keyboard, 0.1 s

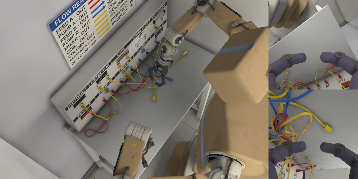R -2 1301 787, -35 90 -26, 60 0 -80, 22, tips 0 -20 130, 0 19 131. L -76 1158 363, -5 99 13, -94 0 -33, 22, tips 0 20 130, 0 -19 131. Base. Camera 1390, -7 86 50, 100 9 0

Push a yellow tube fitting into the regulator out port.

R> a2 f10 s14 q6 x1
